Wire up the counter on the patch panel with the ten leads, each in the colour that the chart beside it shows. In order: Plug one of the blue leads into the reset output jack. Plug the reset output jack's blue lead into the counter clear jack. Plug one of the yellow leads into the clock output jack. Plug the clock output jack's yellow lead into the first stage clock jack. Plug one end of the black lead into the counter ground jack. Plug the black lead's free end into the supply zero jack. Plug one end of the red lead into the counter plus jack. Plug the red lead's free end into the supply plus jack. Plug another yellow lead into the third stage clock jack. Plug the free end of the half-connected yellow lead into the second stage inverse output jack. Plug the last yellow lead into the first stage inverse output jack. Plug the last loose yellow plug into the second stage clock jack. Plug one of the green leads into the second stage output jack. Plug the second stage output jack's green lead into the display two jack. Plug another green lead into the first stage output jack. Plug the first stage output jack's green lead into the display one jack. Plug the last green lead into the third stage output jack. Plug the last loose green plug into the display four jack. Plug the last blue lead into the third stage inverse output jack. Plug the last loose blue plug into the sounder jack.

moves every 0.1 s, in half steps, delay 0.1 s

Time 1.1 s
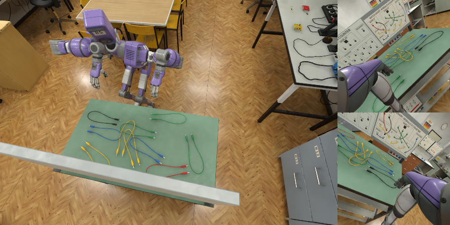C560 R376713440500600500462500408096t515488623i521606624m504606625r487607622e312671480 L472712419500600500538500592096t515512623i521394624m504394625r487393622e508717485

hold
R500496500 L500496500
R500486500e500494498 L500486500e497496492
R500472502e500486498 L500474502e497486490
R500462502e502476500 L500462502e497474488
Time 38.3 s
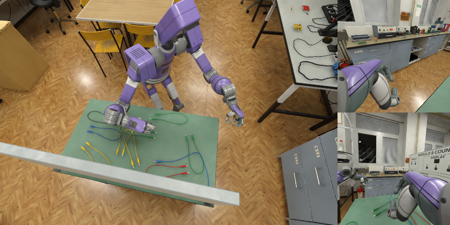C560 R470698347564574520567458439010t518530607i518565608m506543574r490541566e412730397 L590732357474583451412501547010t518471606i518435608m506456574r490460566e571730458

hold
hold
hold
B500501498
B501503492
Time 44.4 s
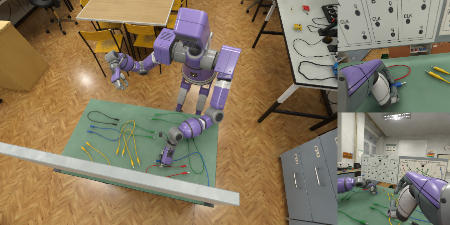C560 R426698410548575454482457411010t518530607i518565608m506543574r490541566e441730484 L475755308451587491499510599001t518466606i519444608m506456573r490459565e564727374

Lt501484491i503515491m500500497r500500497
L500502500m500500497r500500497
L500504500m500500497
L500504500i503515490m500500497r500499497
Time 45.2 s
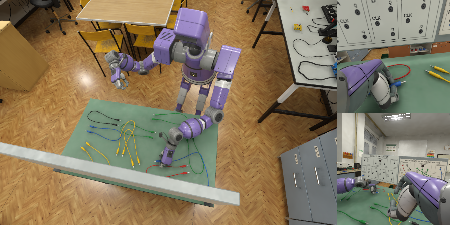C560 R426698410548575454482457411010t518530607i518565608m506543574r490541566e441730484 L475756308451587491499510599000t517465606i519444608m507456566r490458558e564727374

L500488500
L500494500
Lm500499499r500499499
hold
L500496500t502483490i504516489
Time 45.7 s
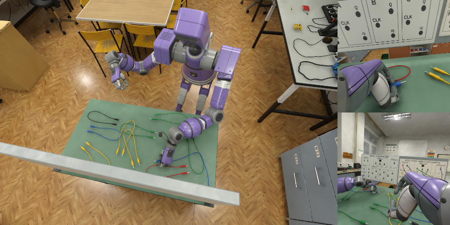C560 R426698410548575454482457411010t518530607i518565608m506543574r490541566e441730484 L475754308452587491499510599000t517465606i519444608m507456563r490457556e564727374

L500486500t502482490i504517488
L500472500t502482489
L500460500499500498500
L500456500
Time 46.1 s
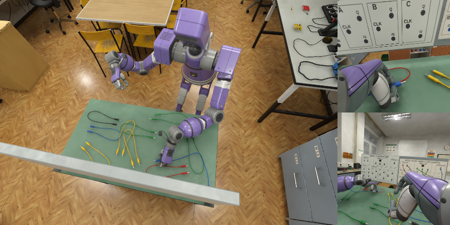C560 R426698410548575454482457411010t518530607i518565608m506543574r490541566e441730484 L475750308452587491499510599000t517465606i519444609m507455563r490457556e564726373

L500470500e503488488
hold
hold
hold
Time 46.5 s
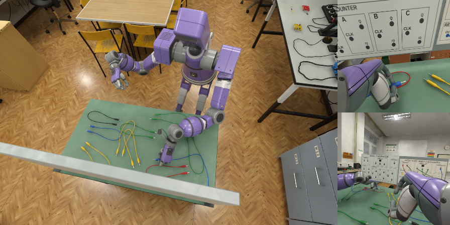C560 R426698410548575454482457411010t518530607i518565608m506543574r490541566e441730484 L475745308452587490499510599000t517465606i519444609m507455563r490457556e564724371

L524492504505490502500
L552482507509476505500
L572474502512458508500
L579472494518446509500e514508507
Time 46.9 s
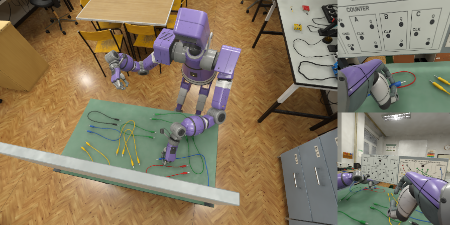C560 R426698410548575454482457411010t518530607i518565608m506543574r490541566e441730484 L484742309451586487482505598000t517465606i519444609m507455563r490457556e567727373

L579472485522438510500e511492491
L576472478523434511500e500484485
L567474473520436510500e493478479
L564474471520434510500e488470475
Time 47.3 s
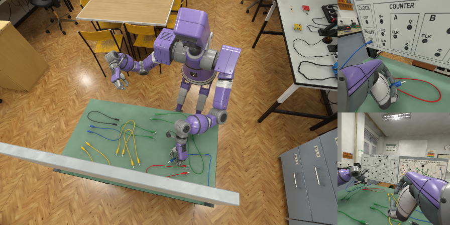C560 R426698410548575454482457411010t518530607i518565608m506543574r490541566e441730484 L498737306451584479446489583000t517465606i519444609m507455563r490457556e569725371

L565472464522434510500e483464473
L564472457523436511500e486456469
L562472449520440510500e487450466
L561472441517448508500
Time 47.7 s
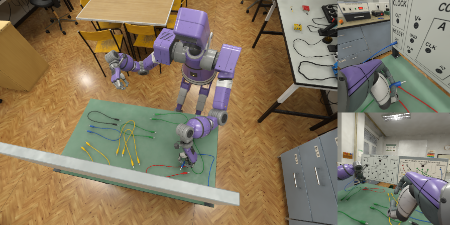C560 R426698410548575454482457411010t518530607i518565608m506543574r490541566e441730484 L513731298456584470416473546000t517465606i519444609m507455563r490457556e566718366

L549476440511460506500
L538480443508472503500
L516490449505486502500
L499496454
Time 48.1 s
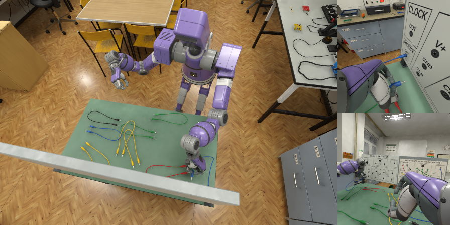C560 R426698410548575454482457411010t518530607i518565608m506543574r490541566e441730484 L523726285461585466408466520000t517465606i519444609m507455563r490457556e563708360

L493500466
L495500480
L497498488
L497500495
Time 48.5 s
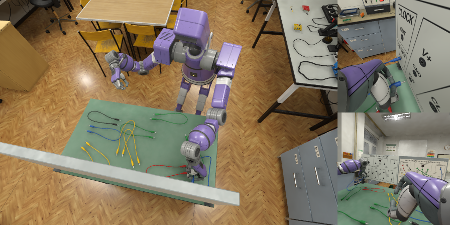C560 R426698410548575454482457411010t518530607i518565608m506543574r490541566e441730484 L522726279461586466408466519000t517465606i519444609m507455563r490457556e559701358

L498500496
hold
hold
hold
L500500496
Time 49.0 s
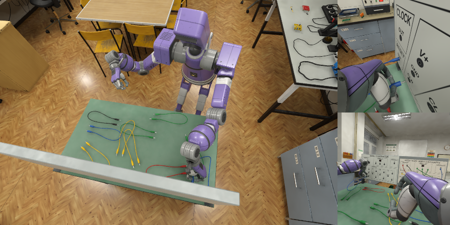C560 R426698410548575454482457411010t518530607i518565608m506543574r490541566e441730484 L522726278461585466408466519000t517465606i519444609m507455563r490457556e559700357

L500500491
L498498490i504518487
L498500490
L498500492
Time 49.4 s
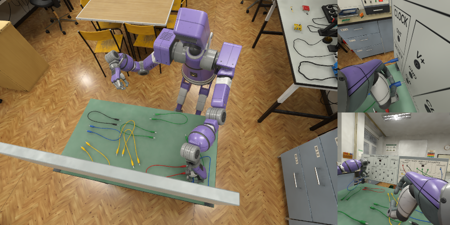C560 R426698410548575454482457411010t518530607i518565608m506543574r490541566e441730484 L521726276461585466408466519000t517465606i519444609m507455563r490457556e558699357

L498500492
L498500492
L499500494
hold
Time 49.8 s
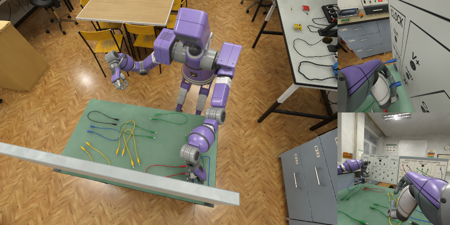C560 R426698410548575454482457411010t518530607i518565608m506543574r490541566e441730484 L521726275461585466408466519000t517465606i519444609m507455563r490457556e557697357

hold
L497500495494498501500t503479487i505520484
L497500488490496502500t503478485i505522482
L497500484488496503500t503477485
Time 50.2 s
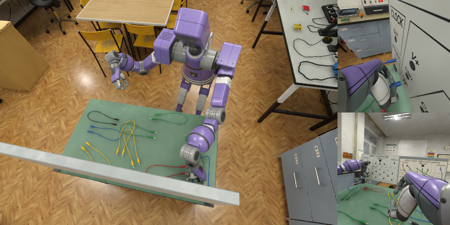C560 R426698410548575454482457411010t518530607i518565608m506543574r490541566e441730484 L521726274461584463408466519000t517465606i519444608m507455563r490457556e557697357

L496500482490496502500
L497500488
hold
hold
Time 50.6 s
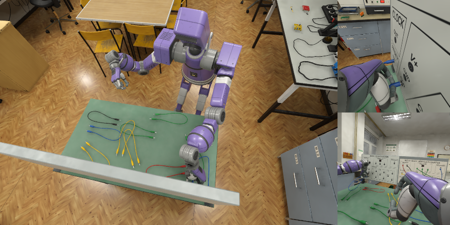C560 R426698411548575454482457411010t518530607i518565608m506543574r490541566e441730484 L520726272461582458408466519000t516464606i519444609m507455563r490457556e556698357

hold
L499498494
Lt505481488i505520485
L499498498t502491496i502509495
L501500502500500500500t500501500i501500500
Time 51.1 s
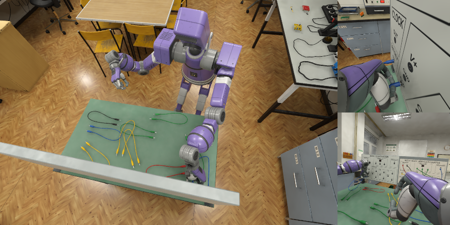C560 R426698411548575454482457411010t518530607i518565608m506543574r490541566e441730484 L520726272461582458408466519000t516464606i518444609m507455563r490457556e556697357

L501502502i500499500
Lt499502500i499498500
L500500504t499503500i499497500
L502500510t500505500i499495500m500500501
